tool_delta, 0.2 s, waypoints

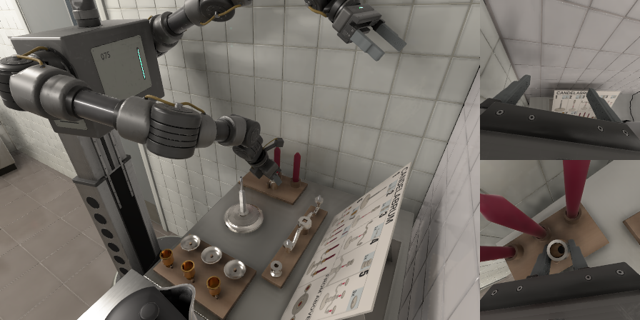R 90 584 768, 43 86 29, 57 0 -82, 33. L 316 136 626, 58 53 -62, -72 -2 -70, 110. Camera 1507, -3 54 84, 100 5 0

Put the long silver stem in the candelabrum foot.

R510500483500500500490 L500499500
